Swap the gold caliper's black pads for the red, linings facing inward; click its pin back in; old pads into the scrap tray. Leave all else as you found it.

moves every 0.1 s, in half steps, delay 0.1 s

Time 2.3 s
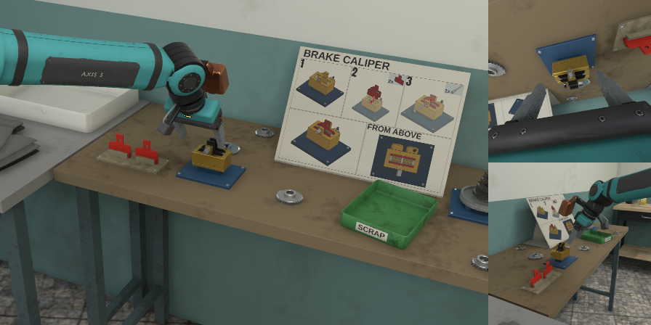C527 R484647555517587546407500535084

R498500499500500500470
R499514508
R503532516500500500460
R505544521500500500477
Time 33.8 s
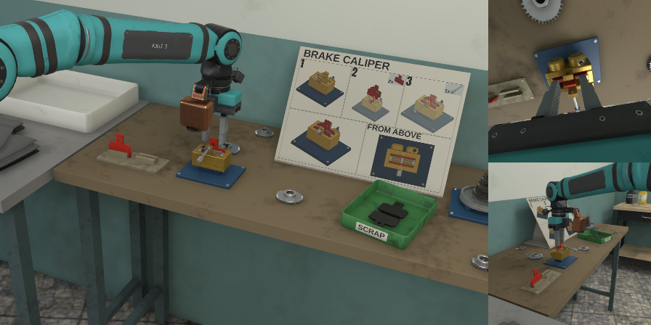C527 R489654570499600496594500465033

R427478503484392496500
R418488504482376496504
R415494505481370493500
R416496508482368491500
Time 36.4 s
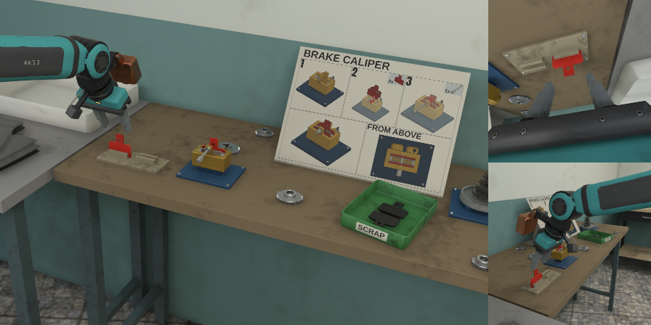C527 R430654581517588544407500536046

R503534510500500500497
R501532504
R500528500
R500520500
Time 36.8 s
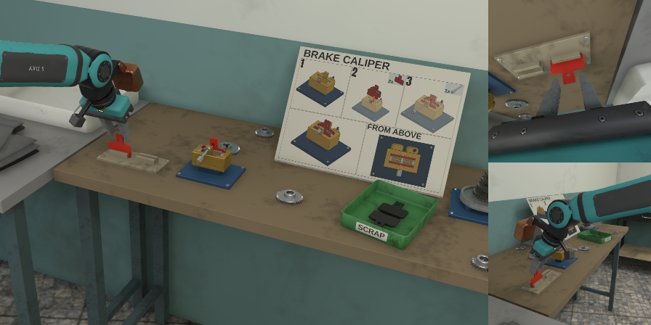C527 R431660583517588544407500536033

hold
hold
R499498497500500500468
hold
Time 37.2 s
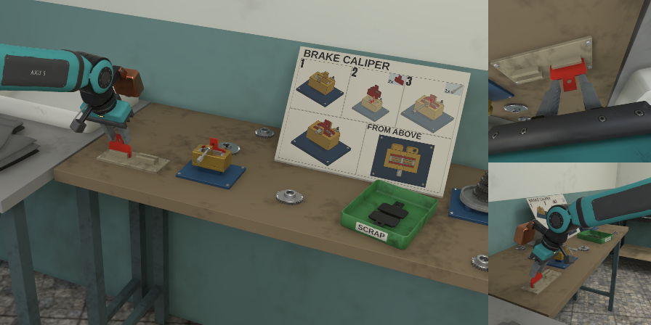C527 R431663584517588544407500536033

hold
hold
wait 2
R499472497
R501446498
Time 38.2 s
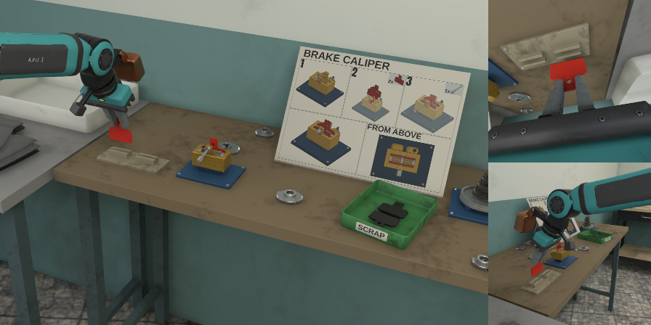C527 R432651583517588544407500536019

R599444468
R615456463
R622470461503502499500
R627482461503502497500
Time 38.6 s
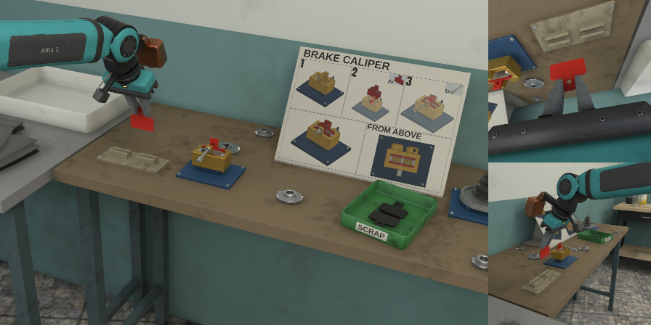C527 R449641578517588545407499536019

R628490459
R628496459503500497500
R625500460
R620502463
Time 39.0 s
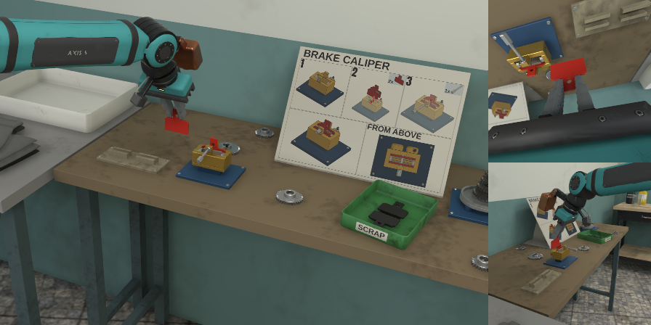C527 R470640572517587547407499536019

R599502468
R573500475501502498500
R542500485
R518498492
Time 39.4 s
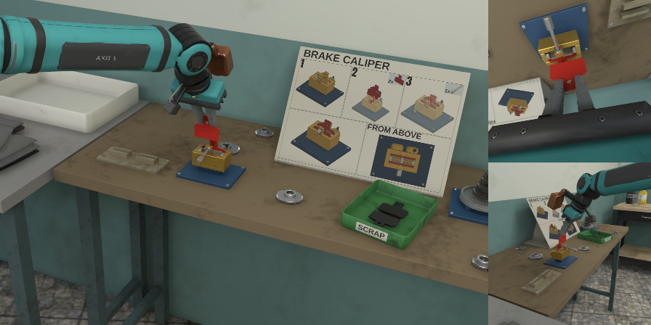C527 R487641567518586547407499536019

R503496497501500498500
hold
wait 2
R498516499
R498534499500498500500
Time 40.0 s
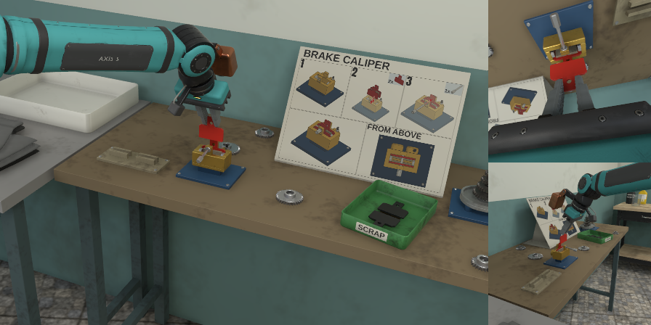C527 R488641566519586547407500536019

R498548499
R498550499
R498546499
R498542499
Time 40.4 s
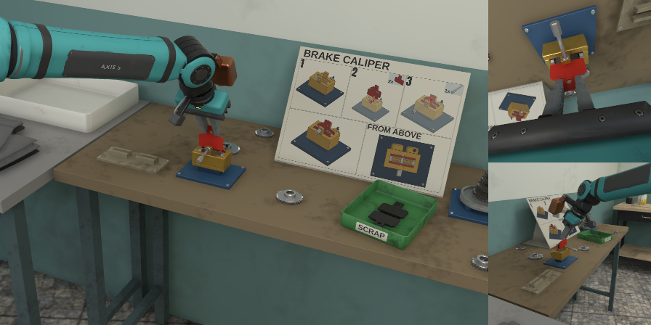C527 R488648567518586547407500536019

R498538499
R498536499
R499522497
R498512499
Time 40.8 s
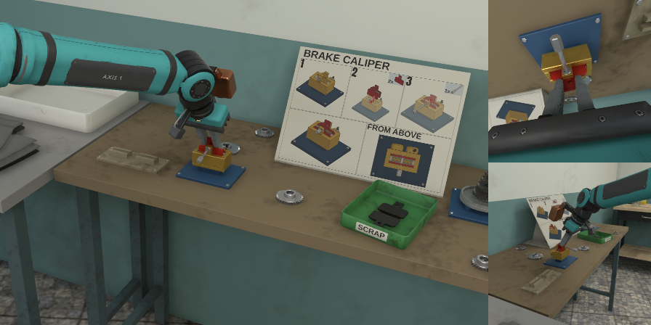C527 R488655567518586547407500536019

hold
hold
R498500499502500501513
hold
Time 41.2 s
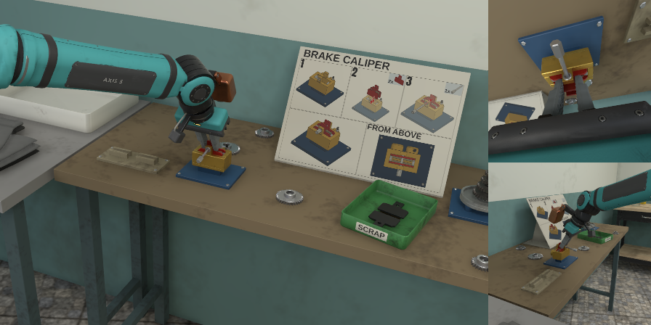C527 R488657567518586547407500536019

hold
hold
hold
hold
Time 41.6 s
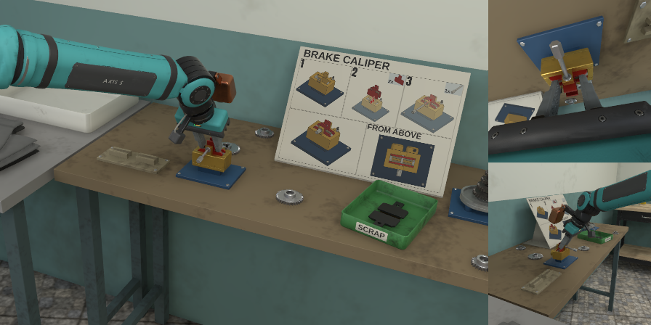C527 R488657567518586548407499536032

R490494480501500498503
R484492462
R479494446503500497500
R478498443503500497496
R479506448
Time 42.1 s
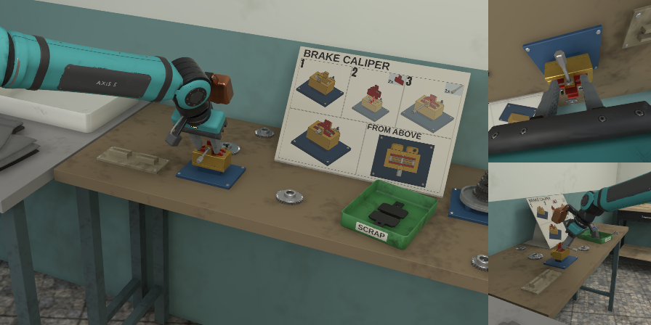C527 R487656562519585548407500536035

R481510453503500499493
R483514458
R484516462500500500500
R488510474
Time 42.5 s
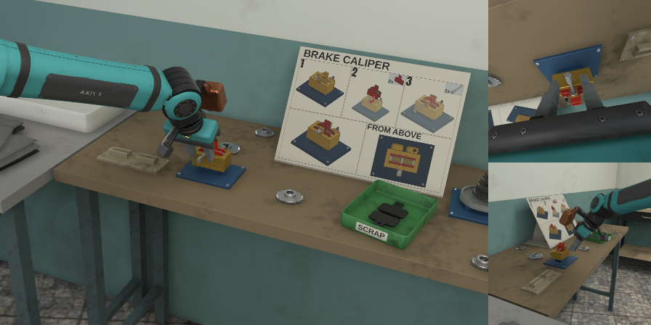C527 R484658554519584550407500536029

hold
hold
R499498497500500500472
hold
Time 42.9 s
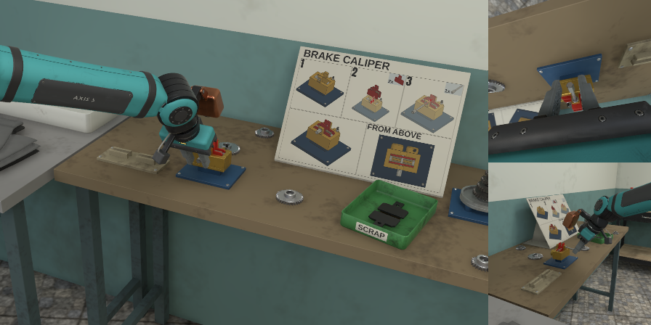C527 R482660551519585550407501536028

hold
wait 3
R499492497492500504500
R498488499485502505500
R499488504483502507500
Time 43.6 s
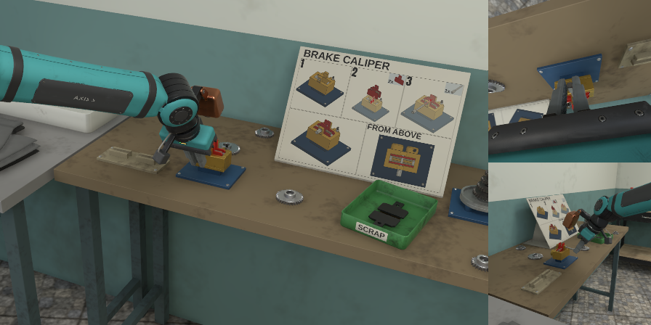C527 R482660551519585549407500536011

R501490509488500504500
R505494517
R507496522
R509498527
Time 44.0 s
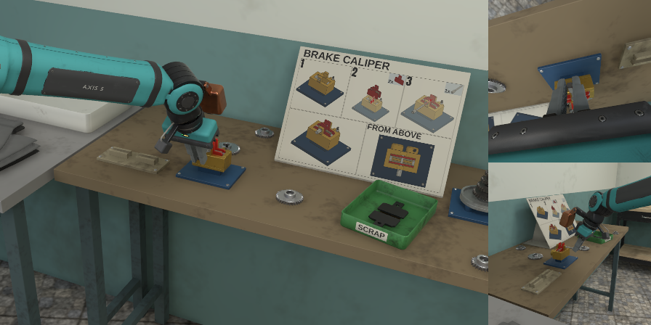C527 R483658552517589542407501536011

R511498529
R511498529
R510498531502500501500
R509498527
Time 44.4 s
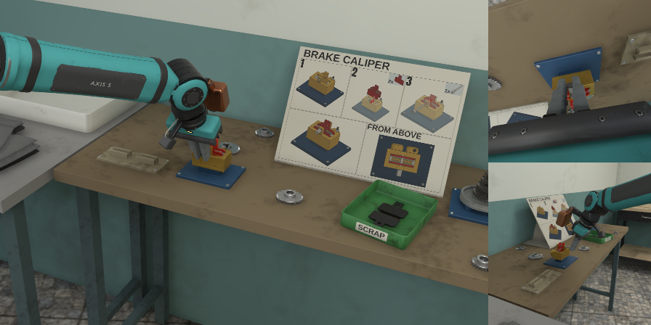C527 R484658556516590541407500536011

R507498522
R505498515
hold
hold
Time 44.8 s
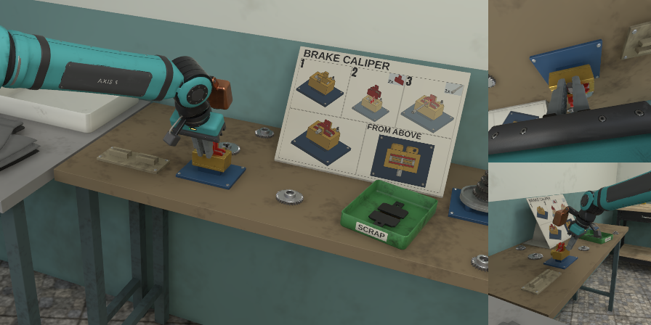C527 R486658559515590541407500536011

R499498502
R499498497
R497498497
hold
hold
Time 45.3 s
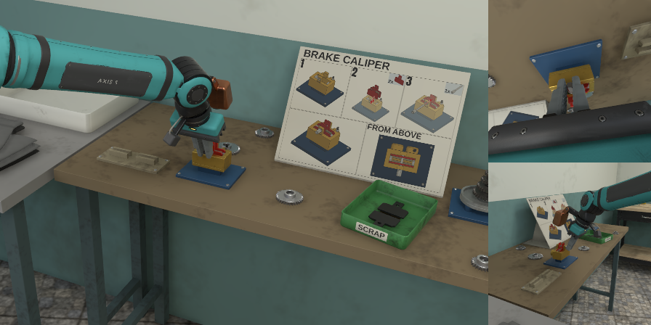C527 R486658559516590541407500536011

hold
R497496497500500500517
hold
hold
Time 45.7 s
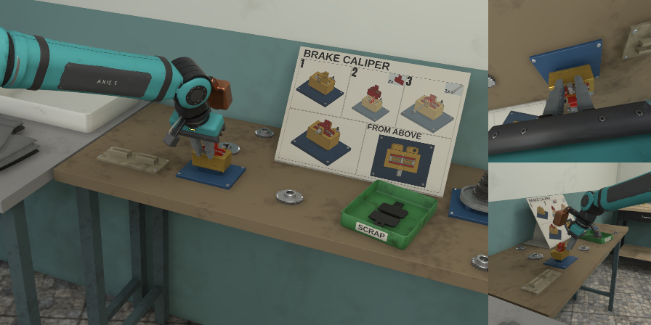C527 R485658559516590542407500536028

hold
R499494497500500500513
R496478492
R493458485501500498517
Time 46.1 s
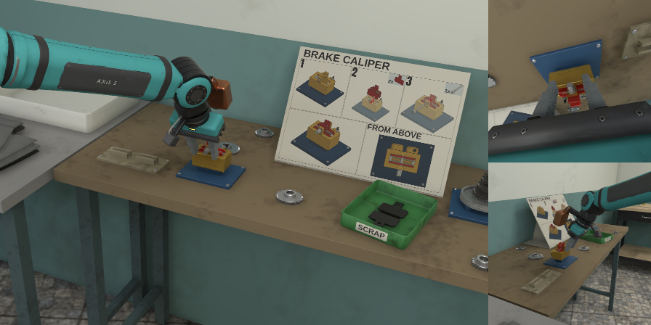C527 R485658559516590542407500536041

R490436480
R488424474500500500516
R488418474
R489418472500500500510
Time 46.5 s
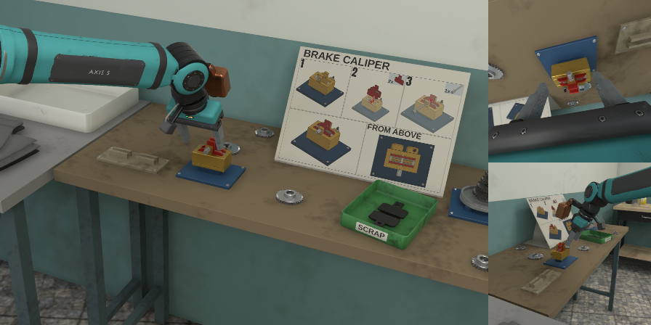C527 R484648556516589542407500536074

R490426475
R490440480
R494462487
hold
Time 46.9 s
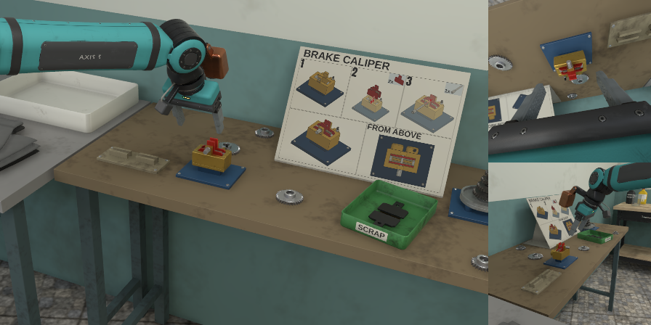C527 R483637552516589542407500536084

hold
hold
hold
hold
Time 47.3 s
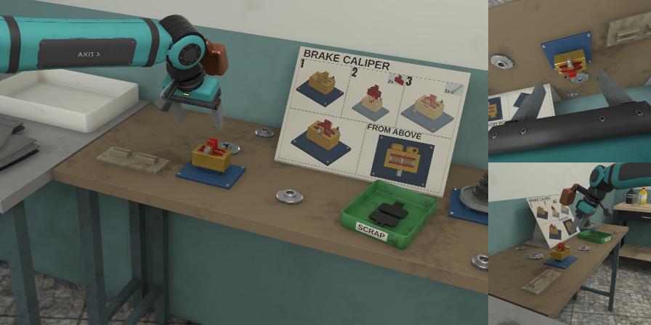C527 R483635552516589542407500536084

hold
hold
hold
hold
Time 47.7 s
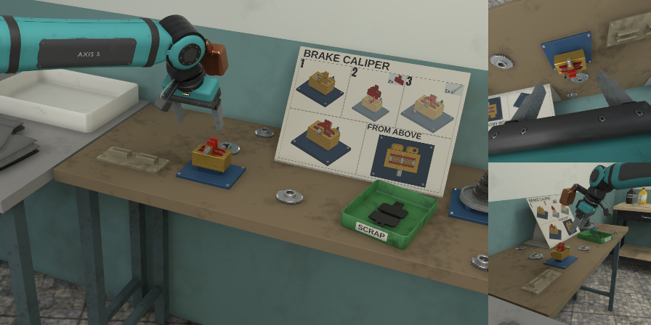C527 R483635552516589542407500536084

done
